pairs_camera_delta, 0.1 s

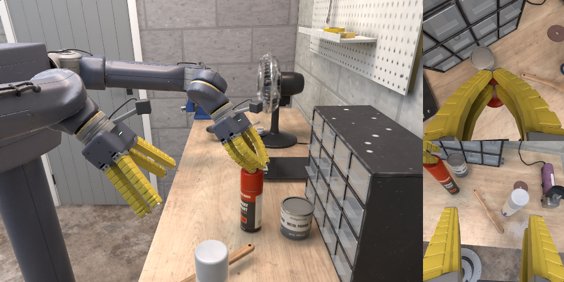R -90 91 568, 70 68 24, -5 39 -92, 110. L 123 67 759, 57 82 0, -51 35 -79, 0. Camera 553, -3 -92 -39

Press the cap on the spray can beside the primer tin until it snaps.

R: position x=+1 y=+1 z=+0 rotation rx=+0.0 ry=+0.0 rz=+0.1 grip=-1 | L: position x=-1 y=+24 z=+12 rotation rx=+0.7 ry=-0.5 rz=+0.7 grip=+1
